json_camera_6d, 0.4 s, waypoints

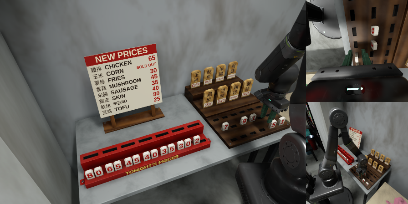R 506 69 888, 5 80 60, -33 -56 76, 28. Base. Camera 685, -5 -79 -61
{"arm": {"position": [0.506, 0.069, 0.888], "rotation": [-0.943, 0.236, -0.236, -0.330, -0.559, 0.761], "gripper": 0.028}, "base": [0.000, 0.000, 0.000]}

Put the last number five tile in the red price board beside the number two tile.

{"arm": {"position": [0.553, 0.067, 0.901], "rotation": [-0.942, 0.245, -0.231, -0.331, -0.557, 0.762], "gripper": 0.028}, "base": [0.000, 0.000, 0.000]}
